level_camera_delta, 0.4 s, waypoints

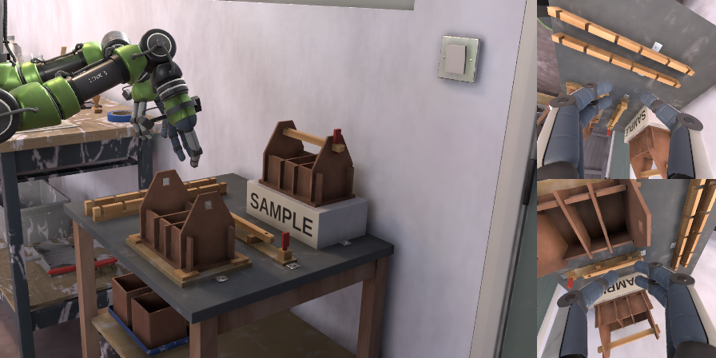R -160 342 1224, 13 93 33, -53 -22 82, 21, tips 0 -20 145, 12 19 147, -12 18 146. L -285 358 1493, 20 96 -18, 59 3 80, 40, tips 0 29 145, 12 -28 147, -12 -28 147. Base. Camera 553, 1 30 95, 100 -3 0

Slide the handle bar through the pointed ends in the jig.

R656498448513540510501t500500501i500500500m500500500 L634502403493516495501t500500500i500500500m500500500
